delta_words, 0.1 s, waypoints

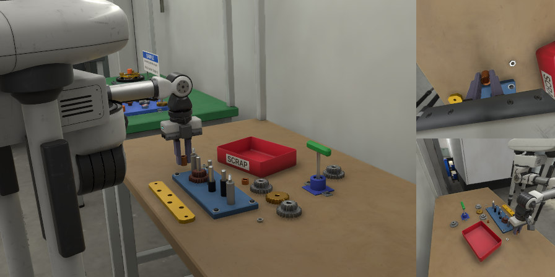R -97 482 1348, 0 100 0, 92 0 40, 18. Base. Camera 1340, -2 30 95, 100 5 0

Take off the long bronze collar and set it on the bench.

R down 16 tipaway 0 close 10 B500500500
